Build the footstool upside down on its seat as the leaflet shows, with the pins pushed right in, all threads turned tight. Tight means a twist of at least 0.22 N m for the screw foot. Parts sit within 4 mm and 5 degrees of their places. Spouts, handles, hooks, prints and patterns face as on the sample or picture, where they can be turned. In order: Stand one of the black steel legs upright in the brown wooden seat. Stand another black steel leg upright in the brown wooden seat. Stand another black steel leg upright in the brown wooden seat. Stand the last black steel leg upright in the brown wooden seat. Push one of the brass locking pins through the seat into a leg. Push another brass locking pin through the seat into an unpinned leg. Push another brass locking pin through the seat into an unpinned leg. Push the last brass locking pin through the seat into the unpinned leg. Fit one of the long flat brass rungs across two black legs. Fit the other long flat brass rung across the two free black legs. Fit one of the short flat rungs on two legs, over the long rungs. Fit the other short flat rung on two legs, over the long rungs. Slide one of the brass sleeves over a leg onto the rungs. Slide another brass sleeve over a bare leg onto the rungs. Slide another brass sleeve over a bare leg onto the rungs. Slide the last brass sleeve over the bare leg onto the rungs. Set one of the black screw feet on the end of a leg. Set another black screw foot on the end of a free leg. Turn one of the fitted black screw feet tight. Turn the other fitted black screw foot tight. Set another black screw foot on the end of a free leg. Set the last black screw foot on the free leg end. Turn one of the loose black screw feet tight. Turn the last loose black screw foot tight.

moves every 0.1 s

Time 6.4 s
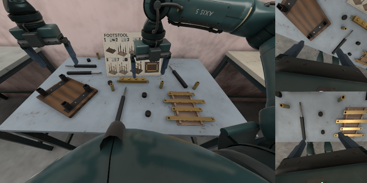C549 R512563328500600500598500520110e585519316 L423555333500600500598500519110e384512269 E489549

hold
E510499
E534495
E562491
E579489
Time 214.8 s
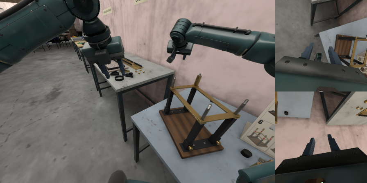C534 R562536393538562569413499548043e593516306 L479540336514593535599484503051e408522290 E490534

B495498455
B495498448
B494498442
B494498437
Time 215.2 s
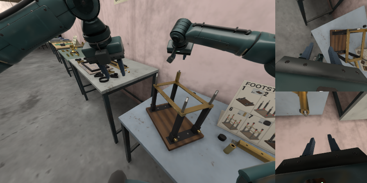C534 R562537393538562569413499548043e592516307 L479540336514593535599484503051e407522289 E490534

B493498432
B492498427
B492498423
B492498420
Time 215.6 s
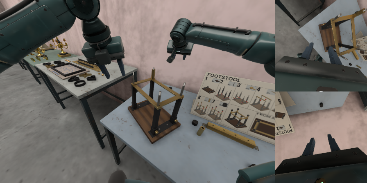C534 R562536393538562569413499548043e592516308 L479540336514593535599484503051e407522289 E490534

B491498417
B491497414
B491497413
B491497412
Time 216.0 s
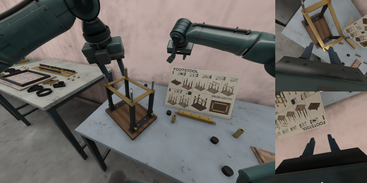C534 R562537393538562569412499548043e591516308 L479540336514593535599484503051e407522288 E490534

B490498412
B490498411
B491498412
B492497414
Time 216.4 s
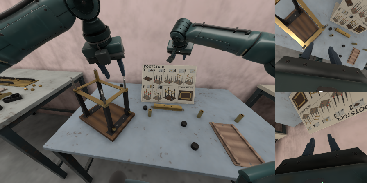C534 R562536393538562569412499548043e594516305 L479540336514593535599484503051e409522291 E490534

B492497417
B491498419
B491498422
B492498426
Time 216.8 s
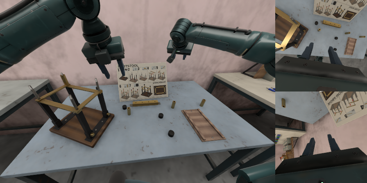C534 R562536393538562569412499548043e592516308 L479540336514593535599484503051e407522289 E490534

B493498430
B494498435
B494498441
B494498447
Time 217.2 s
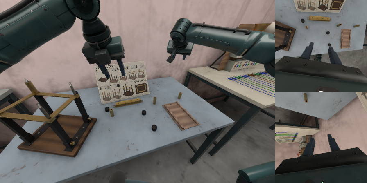C534 R562537393538562569412499548043e592516307 L479540336514593535599484503051e408522289 E490534

B495499453
B496499459
B497499465
B497499473
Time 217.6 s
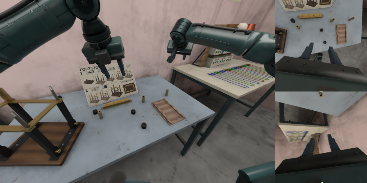C534 R562537393538562569412499548043e593516306 L479540336514593535599484503051e408522290 E490534

B498499480
B499499488
hold
hold
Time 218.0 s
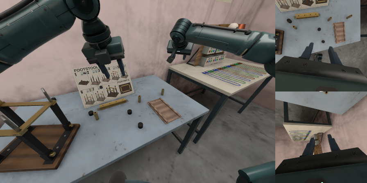C534 R562537393538562569412499548043e594516305 L479540336514593535599484503051e409522291 E490534

hold
hold
hold
R499506502500499500500 L505505501498500501500
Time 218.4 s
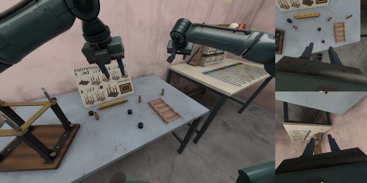C534 R562537393538562569412499548043e594516305 L479540336514593535599484503051e409522291 E490534

R499515505 L512511503496500501500
R498529510499497500500 L524522506493500503500
R497540514499496500500 L533531508491500504500
R496550517499495501500 L538542508489500504500
